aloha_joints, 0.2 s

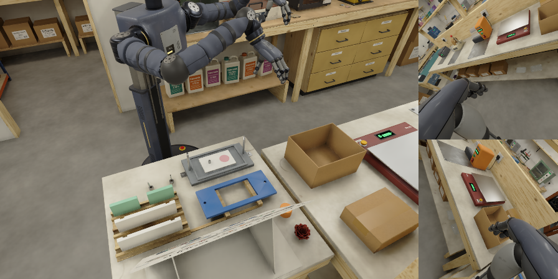R joints 92 20 -73 89 -122 93 -116, 609 -32 282, 0 0 -100, 100 0 0, 96, tips 15 -12 123, 21 106 124, 4 106 125, -13 107 122, -28 104 102. L joints 55 73 -14 114 77 -100 28, 460 402 334, 0 0 -100, -100 0 0, 96, tips 15 12 123, 21 -106 124, 4 -106 125, -13 -107 122, -28 -104 102. Torso joints 741. Base. Camera 895 -921 774, -41 62 -67, 86 51 -4
[0.960, 1.280, -0.250, 1.989, 1.346, -1.748, 0.481, 1.00, 0.015, 0.012, 0.123, 0.021, -0.106, 0.124, 0.004, -0.106, 0.125, -0.013, -0.107, 0.122, -0.028, -0.104, 0.102, 1.613, 0.346, -1.272, 1.560, -2.136, 1.623, -2.030, 1.00, 0.015, -0.012, 0.123, 0.021, 0.106, 0.124, 0.004, 0.106, 0.125, -0.013, 0.107, 0.122, -0.028, 0.104, 0.102, 0.741, 0.000, 0.000, 0.000]

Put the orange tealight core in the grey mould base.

[0.968, 1.271, -0.258, 1.987, 1.339, -1.754, 0.481, 1.00, 0.015, 0.012, 0.123, 0.021, -0.106, 0.124, 0.004, -0.106, 0.125, -0.013, -0.107, 0.122, -0.028, -0.104, 0.102, 1.612, 0.349, -1.271, 1.559, -2.134, 1.622, -2.033, 1.00, 0.015, -0.012, 0.123, 0.021, 0.106, 0.124, 0.004, 0.106, 0.125, -0.013, 0.107, 0.122, -0.028, 0.104, 0.102, 0.741, 0.019, -0.001, -0.083]
